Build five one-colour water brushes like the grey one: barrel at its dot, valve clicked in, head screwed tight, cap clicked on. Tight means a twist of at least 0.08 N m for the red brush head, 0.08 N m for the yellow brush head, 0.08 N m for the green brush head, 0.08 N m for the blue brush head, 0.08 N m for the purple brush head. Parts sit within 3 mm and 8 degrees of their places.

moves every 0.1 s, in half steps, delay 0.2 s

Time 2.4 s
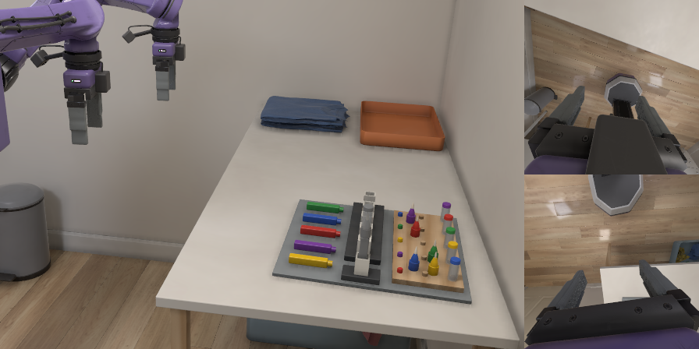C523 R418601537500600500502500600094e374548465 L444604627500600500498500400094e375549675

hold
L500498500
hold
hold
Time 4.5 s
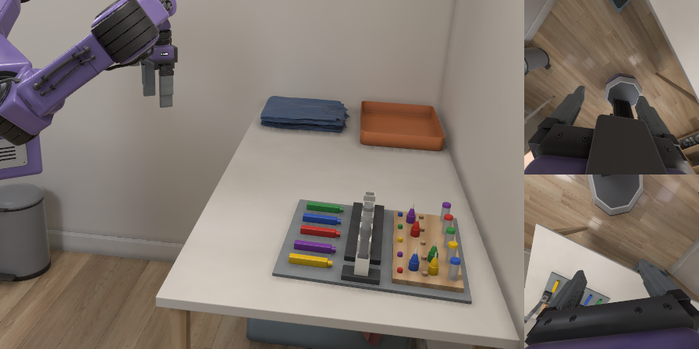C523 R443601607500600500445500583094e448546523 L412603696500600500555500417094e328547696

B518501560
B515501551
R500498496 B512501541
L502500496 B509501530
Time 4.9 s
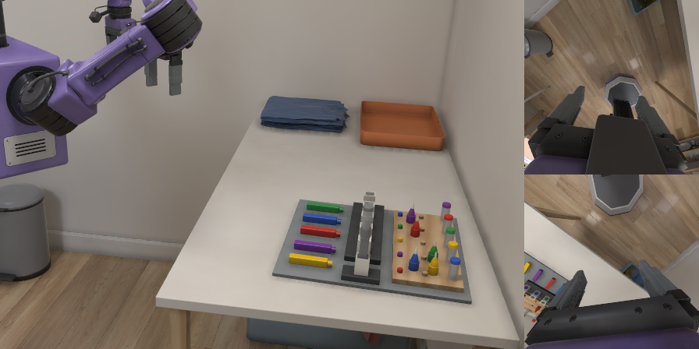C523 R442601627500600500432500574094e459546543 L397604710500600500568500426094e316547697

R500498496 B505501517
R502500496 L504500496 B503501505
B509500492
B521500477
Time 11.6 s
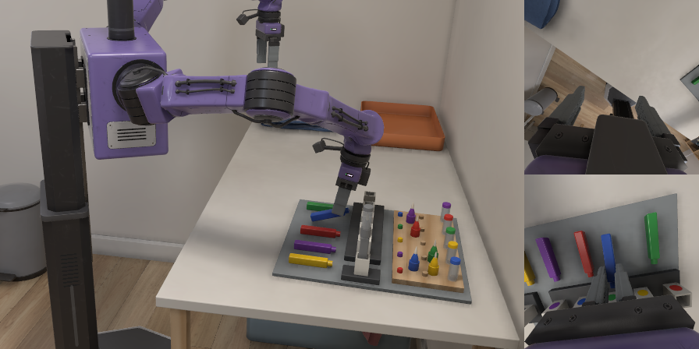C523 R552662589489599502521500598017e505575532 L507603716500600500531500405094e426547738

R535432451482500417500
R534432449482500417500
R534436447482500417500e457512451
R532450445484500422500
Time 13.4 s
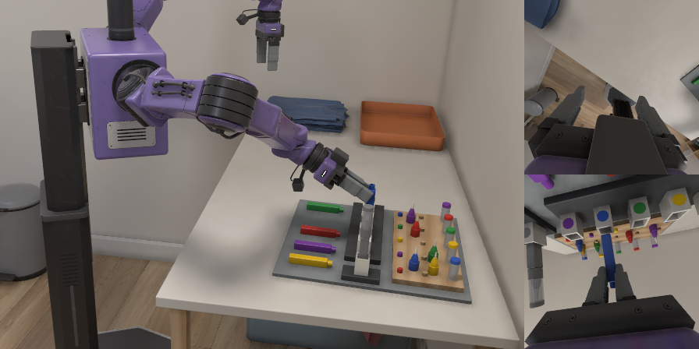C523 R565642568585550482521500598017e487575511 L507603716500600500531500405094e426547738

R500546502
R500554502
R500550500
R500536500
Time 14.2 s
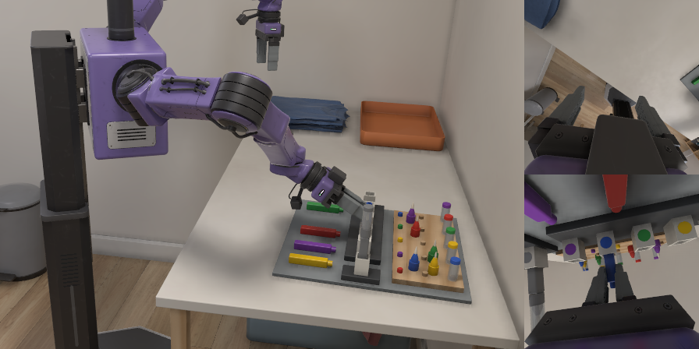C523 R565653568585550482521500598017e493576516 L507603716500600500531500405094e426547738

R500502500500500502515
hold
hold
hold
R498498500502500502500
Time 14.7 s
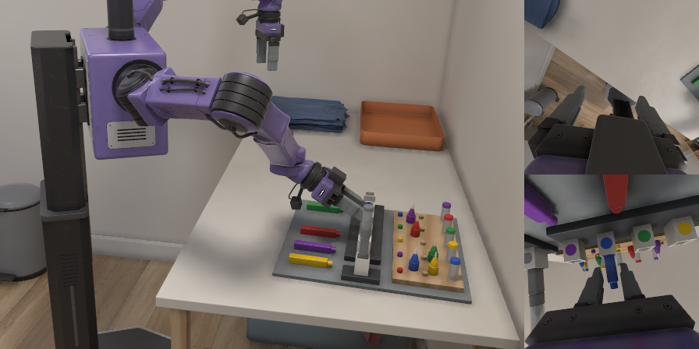C523 R565654568584550482521500598032e493576516 L507604716500600500531500405094e426547738

R492498500502502510500
R486496500505502522500
R472492501509502540503e465502467
R460490499514500558500
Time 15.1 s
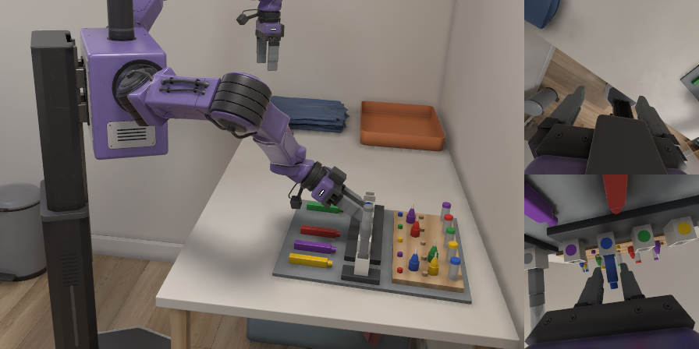C523 R565654568583552482521500598032e492576515 L507604716500600500531500405094e426547738

R446492496516500572500
R440498492518498579500
R438508488518500581500
R439518482518500583500
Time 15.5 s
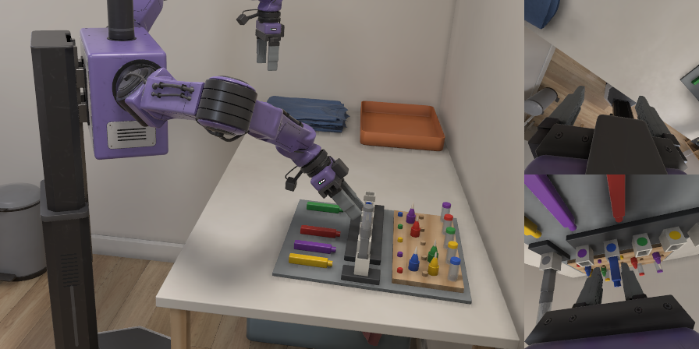C523 R557652568560579487522500598035e484576508 L507603716500600500531500405094e426547738

R443526476518500583500
R447530472518500583500
R453536471516500580500
R461538473514500574500
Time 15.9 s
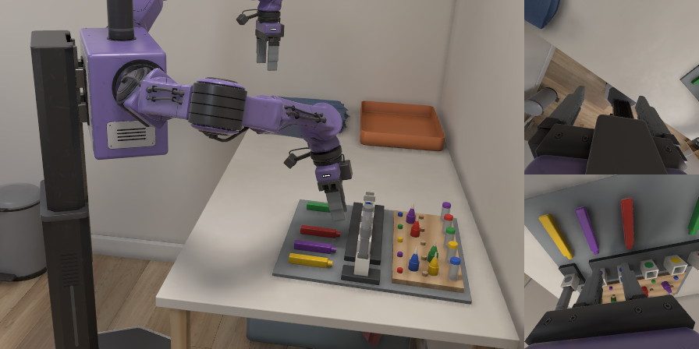C523 R548655565521598496522499598035e483575508 L507603716500600500531500405094e426547738

R471534481512500556500
R482526487509500538500
R490516492
R496506494502500508500
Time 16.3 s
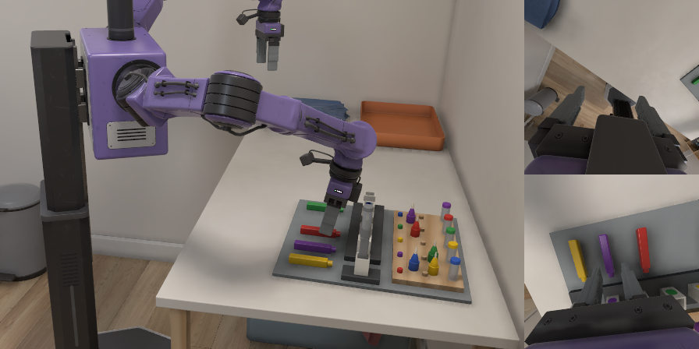C523 R541661561477597505522500598035e490574514 L507603716500600500531500405094e426547738

R498500498
hold
hold
hold
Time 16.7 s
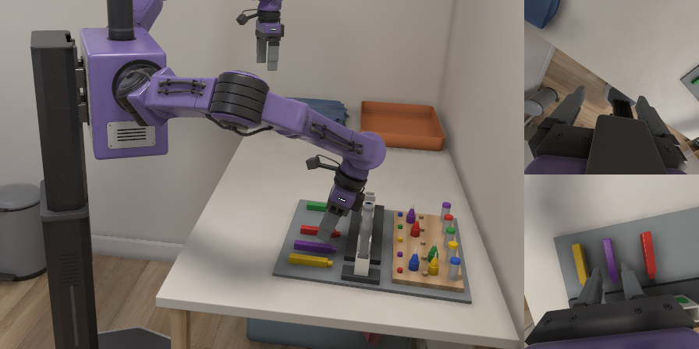C523 R540663559469595508522499598035e492574515 L507603716500600500531500405094e426547738

hold
R502522498498500498500
R504542498496498498500
R502554498
R502546500
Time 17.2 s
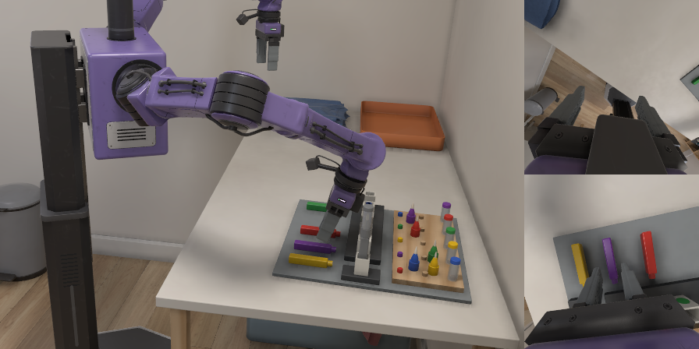C523 R540665559470595507522500598035e492575516 L507603716500600500531500405094e426547738

R500530500
R500514500500500498465
R500504500
hold
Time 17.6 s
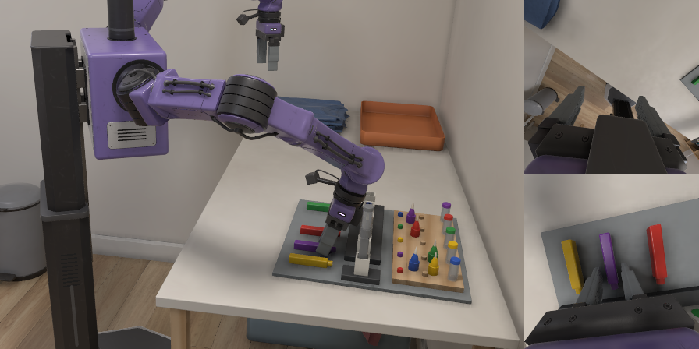C523 R540672559470595506521501598033e495577518 L507604716500600500531500405094e426547738

hold
hold
R502494498500500494500
R506484498498500484500
R514468494493500466500
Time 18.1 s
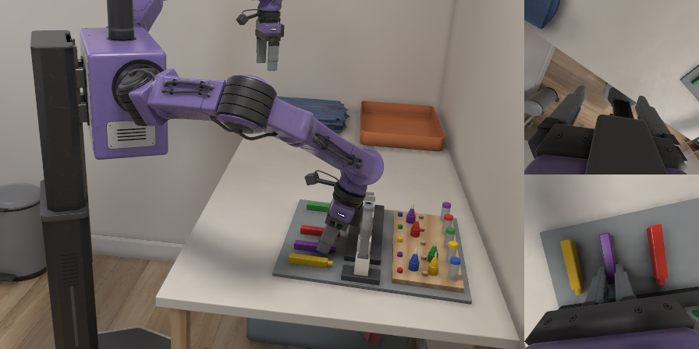C523 R540672559470595506521501598017e495577518 L507603716500600500531500405094e426547738

R522456493488500448500
R532446491486500432500e424520432
R536440491484500422500e416542430
R540438489484500418500
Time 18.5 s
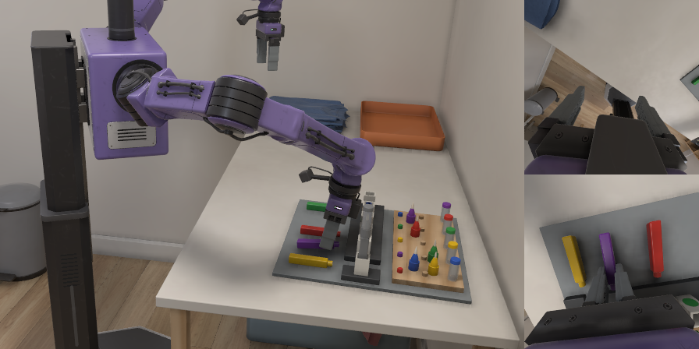C523 R543667558491600501521501598017e486577509 L507604716500600500531500405094e426547738

R542434491482500417500
R544432491482500417500
R544430489481500415500
R546430487481500415500
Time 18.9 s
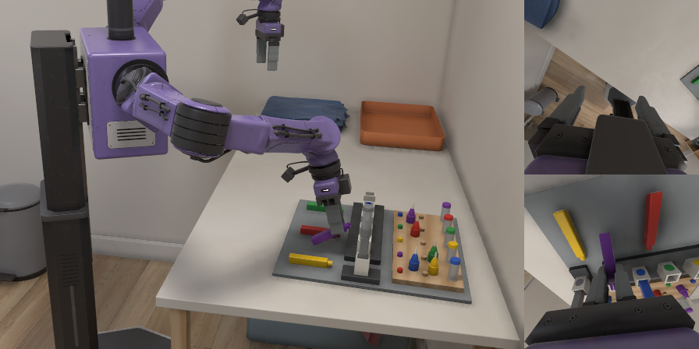C523 R549657557533594493521500598017e475585501 L507603716500600500531500405094e426547738

R546432485482500417500
R544446485482500421500
R538464485484500428500
R528490489486500446500
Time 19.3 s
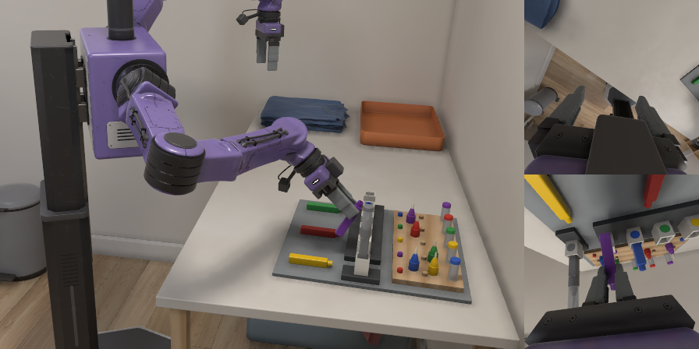C523 R556645555574565484521500598017e465599498 L507603716500600500531500405094e426547738

R520506493491500464500e526476505
Re524480505
R506506498498500492500e510488500
Re502498500
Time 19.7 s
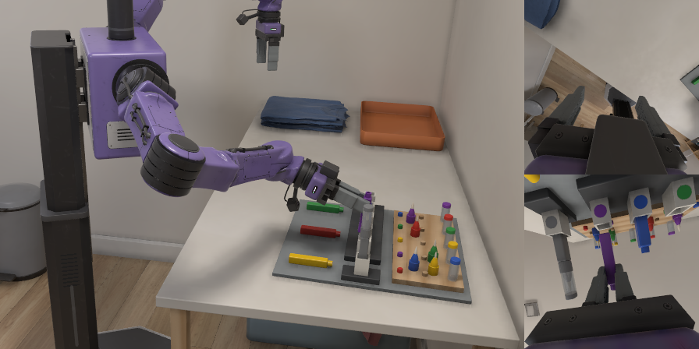C523 R562642553592532480521500598017e467598498 L507603716500600500531500405094e426547738

Re502496500
Re500502500
Re500500500
Re500500500
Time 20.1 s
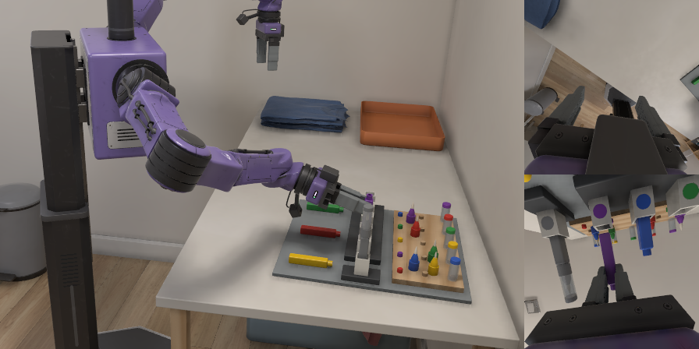C523 R563642553593530480521500598017e467597498 L507603716500600500531500405094e426547738

Re498500498
Re500500500
Re500500500
Re502496500
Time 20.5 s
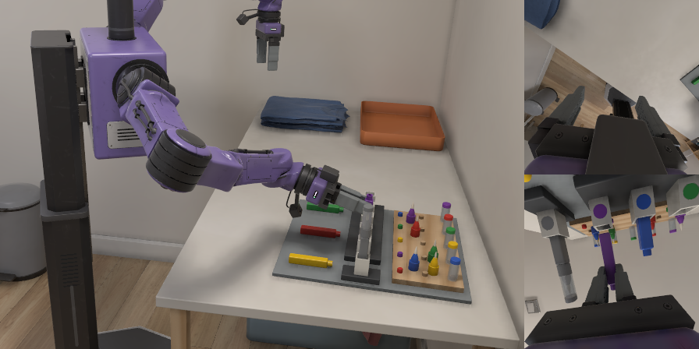C523 R563642553593530480521500598017e467597498 L507603716500600500531500405094e426547738

hold
hold
R500504500
R500510500502498502500e506492502
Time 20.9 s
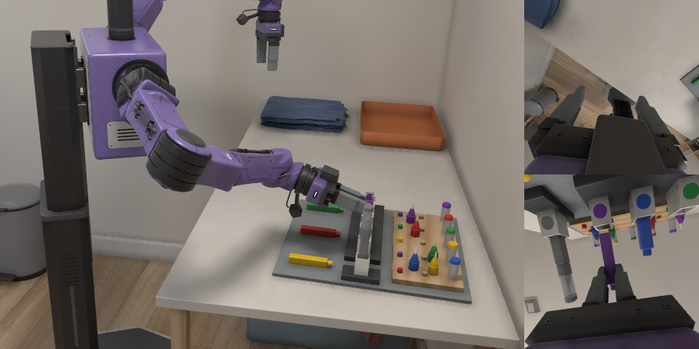C523 R563642553593531480521500598017e467597498 L507603716500600500531500405094e426547738

R500520502
R500532500
R500546500
R500556500
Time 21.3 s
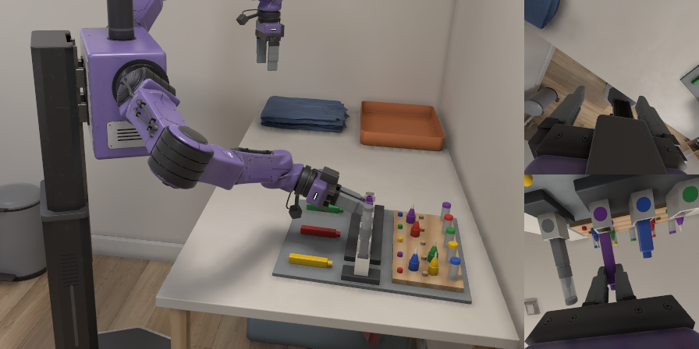C523 R563644553593531480521499598017e468595499 L507604716500600500531500405094e426547738

R500550502
R500536502
hold
hold
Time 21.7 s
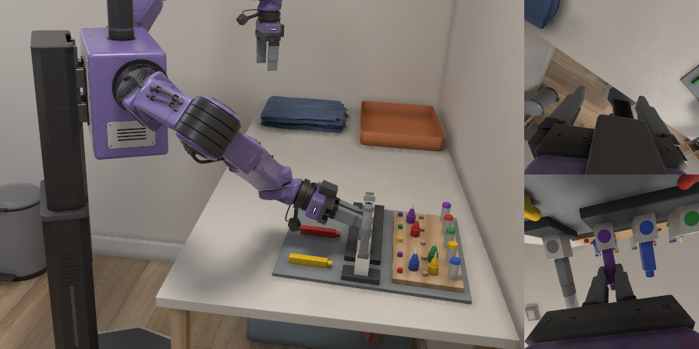C523 R563652553593531481520499598017e481583505 L507604716500600500531500405094e426547738

hold
R500502500
hold
hold
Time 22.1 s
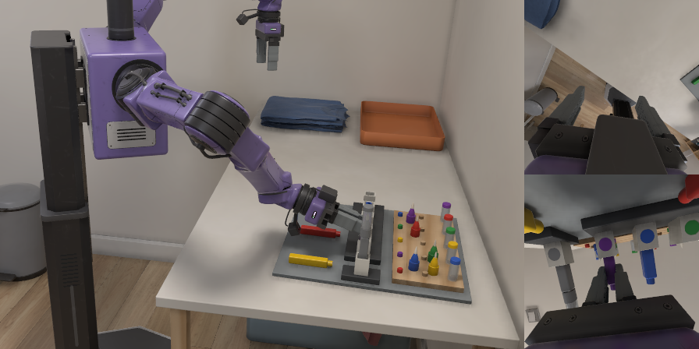C523 R563654553593531481520499598017e483582506 L507603716500600500531500405094e426547738

R500502500500500500515
hold
hold
hold
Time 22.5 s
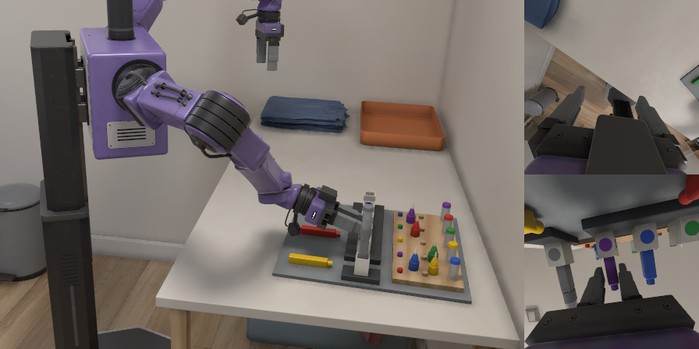C523 R563654553593531481520500598032e483582507 L507603716500600500531500405094e426547738

R498498500502502500500
R494494500502514504500
R486490502504530508500
R476486509508556516503
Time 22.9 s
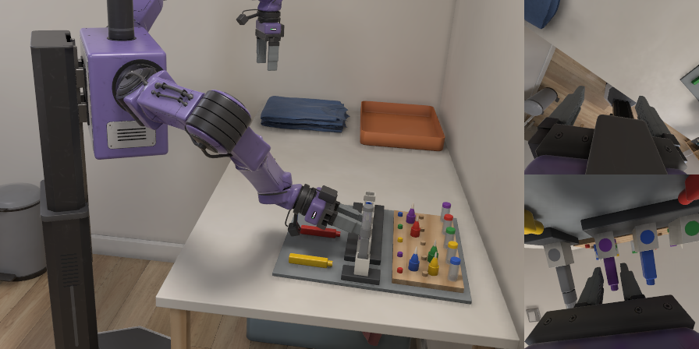C523 R563654553593531480521499598032e483582507 L507603716500600500531500405094e426547738

R465484519513580522500
R459486533517600526500
R455492547521610525500e590486629
R460498559527614523500
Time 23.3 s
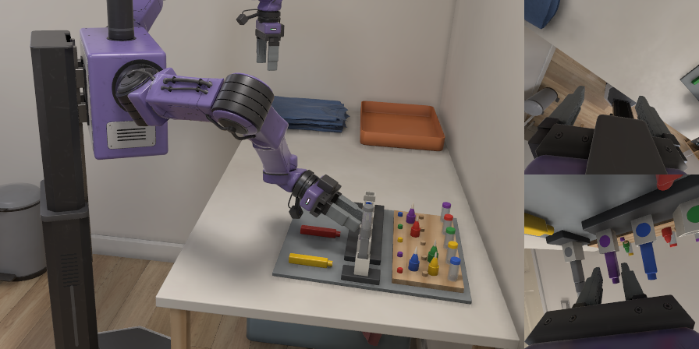C523 R558652555573543447560497580035e498574522 L507603716500600500531500405094e426547738

R462504565531614519500
R466506571532614513500
R470510575534614509500
R476512581534614503500
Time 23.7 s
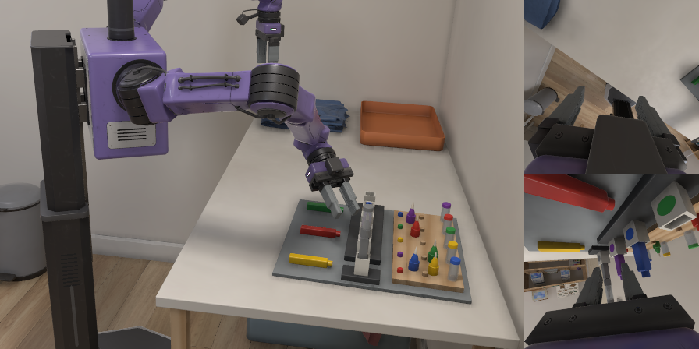C523 R552652564528558423595498532035e508576538 L507604716500600500531500405094e426547738

R482514583534612497500
R486514582532612489500
R492514582530612483500e504568506 Le500500500
R496516582527614479500
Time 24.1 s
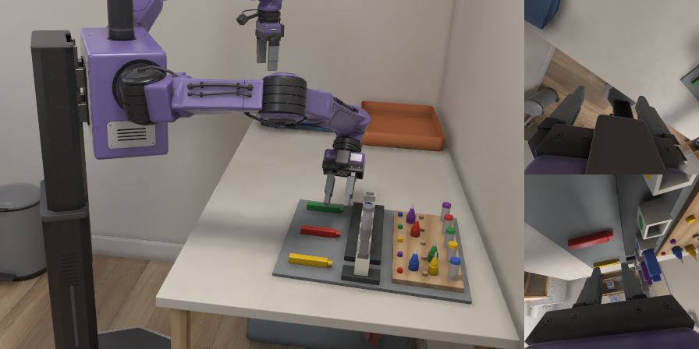C523 R548654580472575440590499457035e513585552 L507604716500600500531500405094e426547738

R502518582523614475500
R506520582517614473500
R510520582513612470500
R514522582507604470500
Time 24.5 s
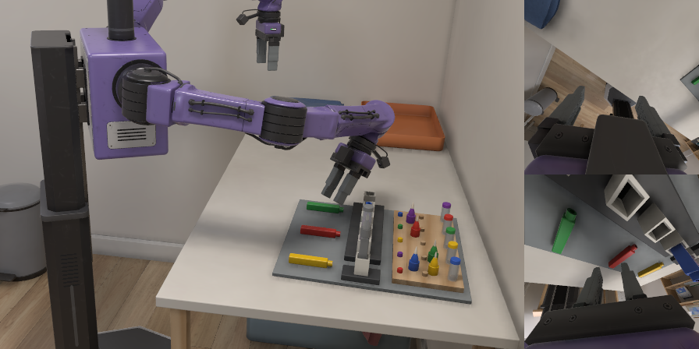C523 R547656593455585474550500413035e513595551 L507603716500600500531500405094e426547738

R518524577503592472500
R516522568501566480500
R514520552502540486500
R509512530500518492500
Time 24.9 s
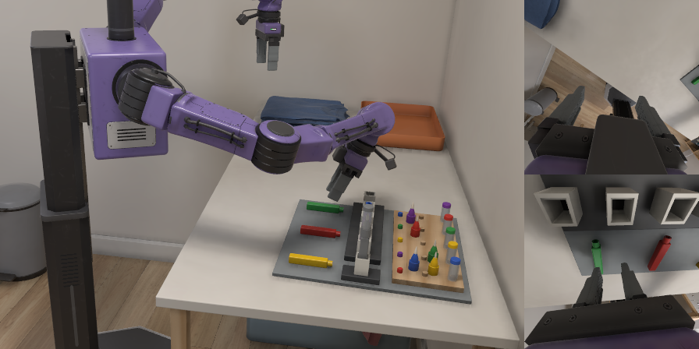C523 R549660607462592503492500400035e510607548 L507603716500600500531500405094e426547738

hold
hold
hold
hold
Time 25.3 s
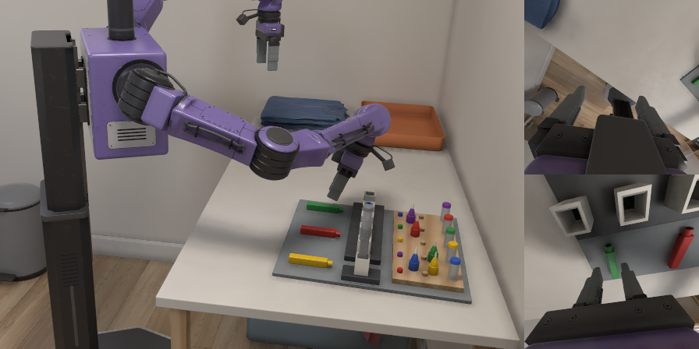C523 R551662613467594508479501402035e509612550 L507604716500600500531500405094e426547738

hold
R500502500
hold
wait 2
R500520500500502502500
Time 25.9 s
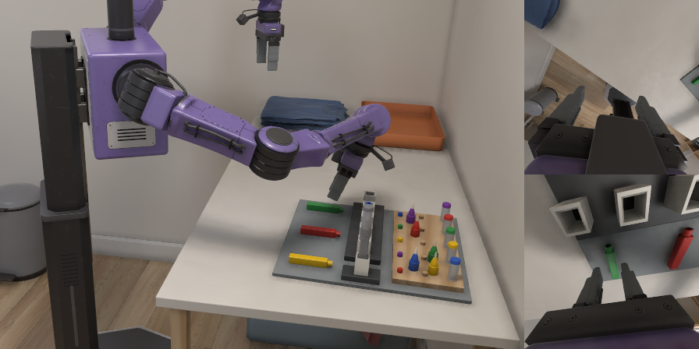C523 R551662613467594508479501402035e509612550 L507604716500600500531500405094e426547738

R500542500
R500554500
R500550500
R500532500
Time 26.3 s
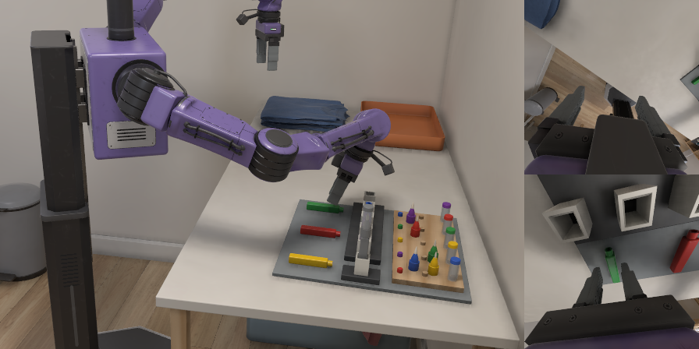C523 R551667613466594508479501402035e509613550 L507603716500600500531500405094e426547738

R498518500500500500465
hold
hold
hold
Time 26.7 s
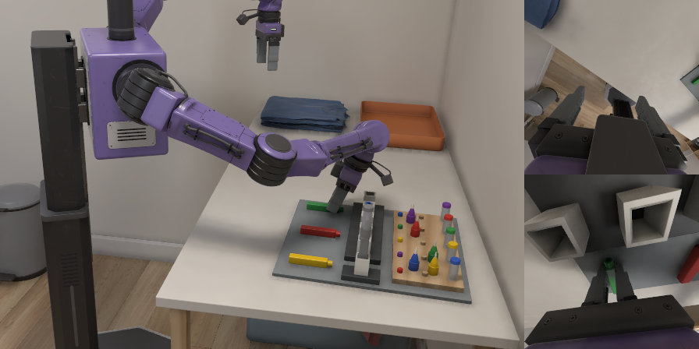C523 R551672613466594508479501402017e508616551 L507603716500600500531500405094e426547738

R502498498500500498500
R504492496498500492500
R506482492496500484500
R512466484493500466500e489498458
R521452473488500448500
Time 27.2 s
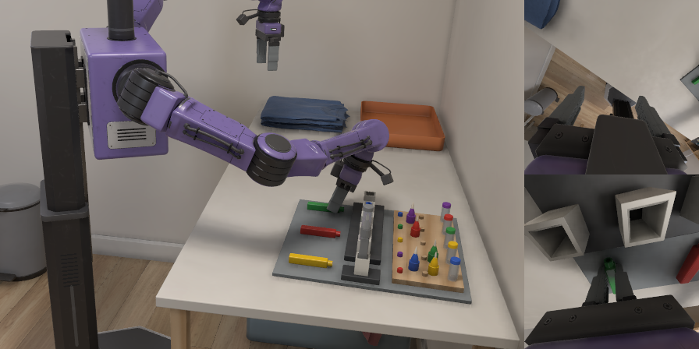C523 R551672612468595507479500402017e508616551 L507604716500600500531500405094e426547738

R529440461486500430500
R533436455484500422500
R535432451482500419500
R534434449482500417500
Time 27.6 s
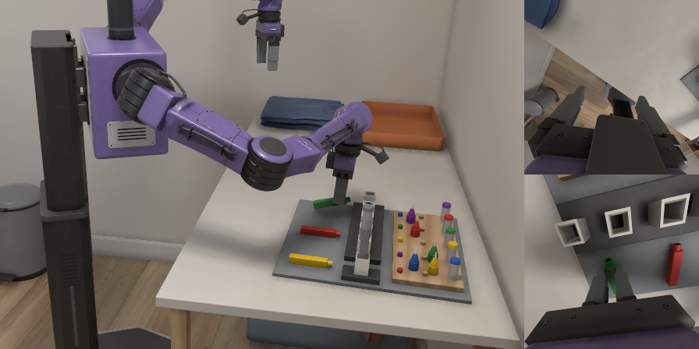C523 R555663607500600501479500402017e506614542 L507604716500600500531500405094e426546738

R534432447482500417500
R534432445482500417500e468484441
R534432443482500417500e466488445
R534436441482500417500e464492449
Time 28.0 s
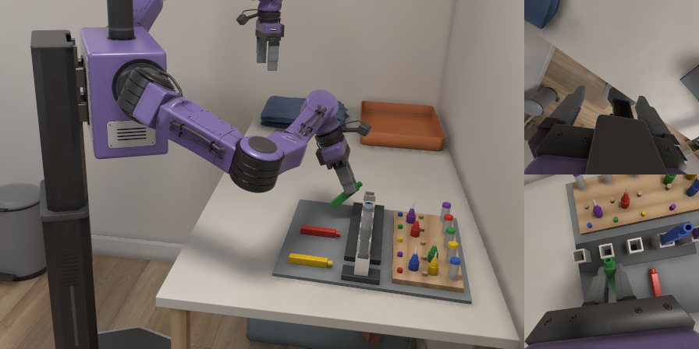C523 R561652598548587490479500402017e501610529 L507604716500600500531500405094e426547738

R532452441484500420500e463494453
R526472445486500430500e465500461
R519496457488500448500
R513510470491500468500
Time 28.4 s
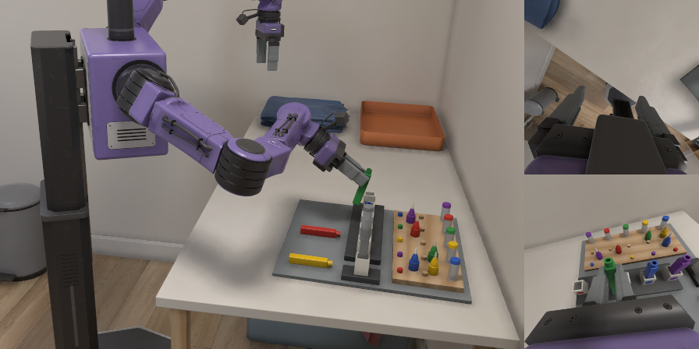C523 R567641588583553483479501402017e494608519 L507603716500600500531500405094e426547738

R508512484496500484500
hold
hold
hold
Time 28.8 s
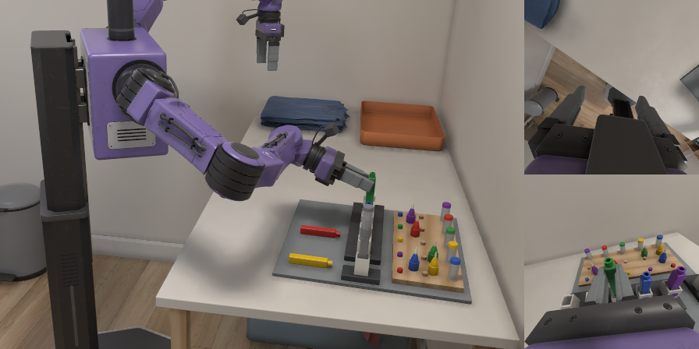C523 R569642583592535481479500402017e491609516 L507603716500600500531500405094e426547738

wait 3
R500504502
R498510502
R498522504
R498532502502500500500
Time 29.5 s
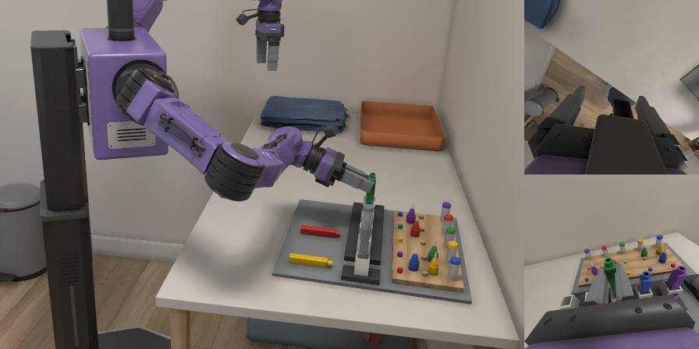C523 R569642583592535481479500402017e491609516 L507603716500600500531500405094e426547738

R500546502
R500556500
R500552500
R500536500
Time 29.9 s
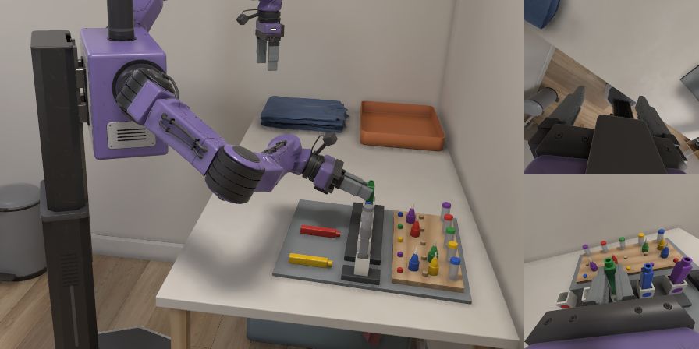C523 R569650583592535481479501402017e491611517 L507603716500600500531500405094e426547738

R500518502
hold
hold
hold
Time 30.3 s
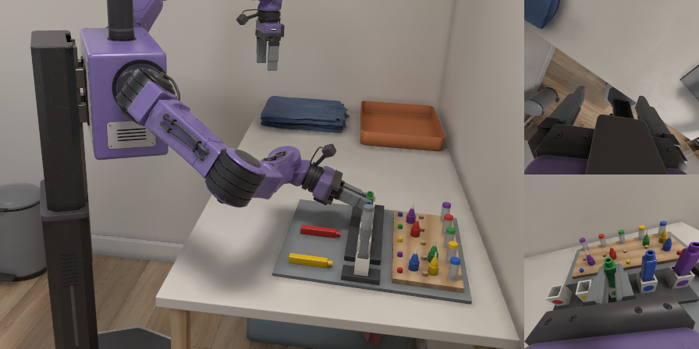C523 R569654584592534481479501402017e491613518 L507603716500600500531500405094e426547738

R500502500500500502515
hold
hold
hold
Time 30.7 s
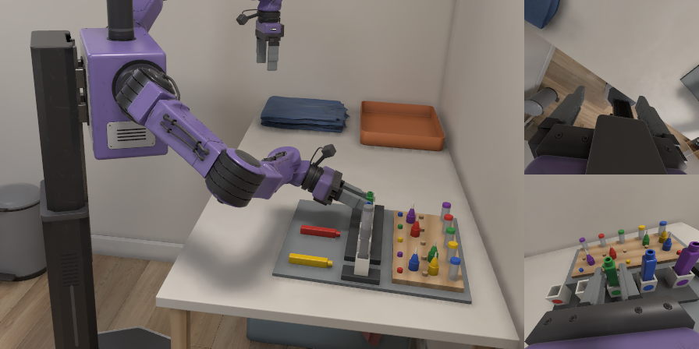C523 R569655584592535481479501402032e491613518 L507604716500600500531500405094e426547738

R498498500500498502500
R492496500490494508500
R486492500478488517500
R474484499459476531503
